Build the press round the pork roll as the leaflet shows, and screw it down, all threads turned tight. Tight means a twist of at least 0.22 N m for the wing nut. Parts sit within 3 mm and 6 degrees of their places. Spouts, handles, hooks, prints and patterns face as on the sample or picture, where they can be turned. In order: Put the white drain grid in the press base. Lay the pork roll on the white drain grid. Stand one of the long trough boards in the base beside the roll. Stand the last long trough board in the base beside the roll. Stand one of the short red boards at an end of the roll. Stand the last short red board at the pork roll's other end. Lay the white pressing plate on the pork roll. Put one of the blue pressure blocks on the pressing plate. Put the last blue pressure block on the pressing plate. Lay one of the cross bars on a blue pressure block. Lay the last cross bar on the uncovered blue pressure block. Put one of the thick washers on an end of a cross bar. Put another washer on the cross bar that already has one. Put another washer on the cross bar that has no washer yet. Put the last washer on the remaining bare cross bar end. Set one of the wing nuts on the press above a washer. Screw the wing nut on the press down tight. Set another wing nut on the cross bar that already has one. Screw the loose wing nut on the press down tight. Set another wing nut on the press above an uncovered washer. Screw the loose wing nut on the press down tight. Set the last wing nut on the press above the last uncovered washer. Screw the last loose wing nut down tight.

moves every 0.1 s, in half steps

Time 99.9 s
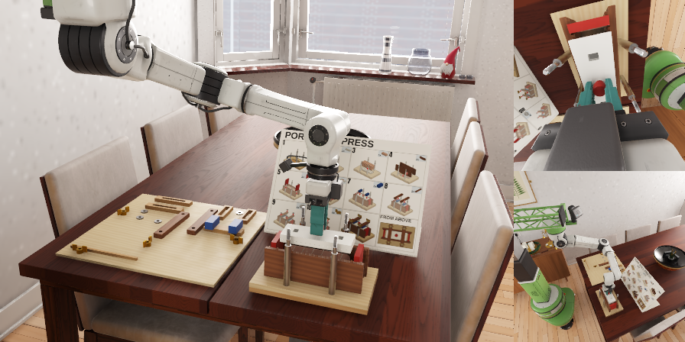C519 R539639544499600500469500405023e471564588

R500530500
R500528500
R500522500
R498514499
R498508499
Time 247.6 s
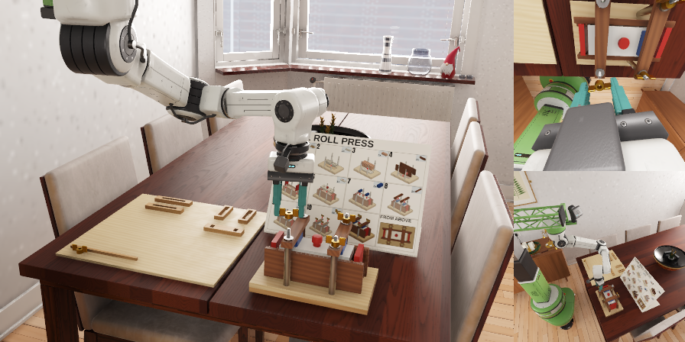C519 R522624532500600500600500490041e461573588

hold
R500502500500500500500
hold
hold
hold
R499512502
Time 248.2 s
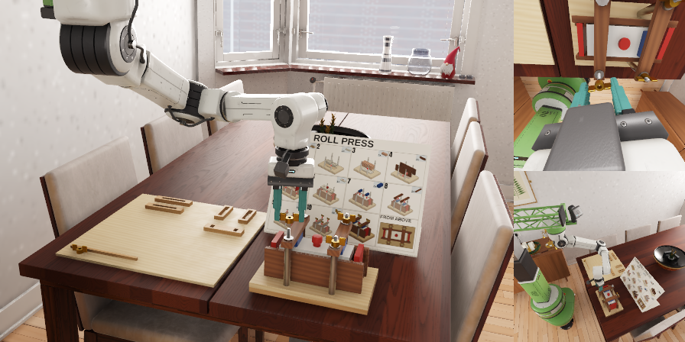C519 R522626532500600500600500490041e461574587

R499526502
R499532502
R500532500e497506497
R500526500e497506497
R500518500500504500500e499504497
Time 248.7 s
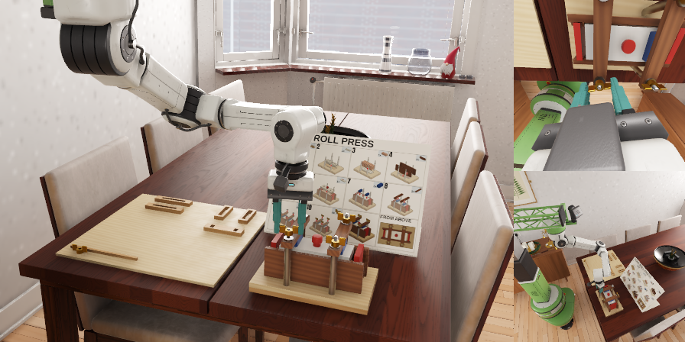C519 R522634532500600500600500490041e459577587

R500508500500530500500e505490504
R500502500500562500500e511472512
R499502502500590500500
R499502502501606498500e520454515
R499502502501614498500
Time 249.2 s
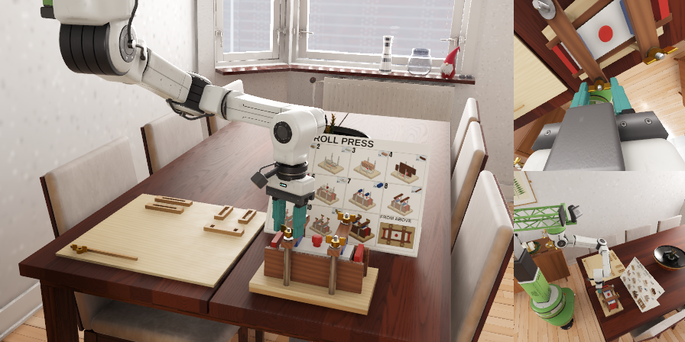C519 R522634532500600500570500429041e462570589

R501502503500614500500
R501502503500602500500e520458509
R501502503501584498500
R501502503501558498500
R502502501501536498500
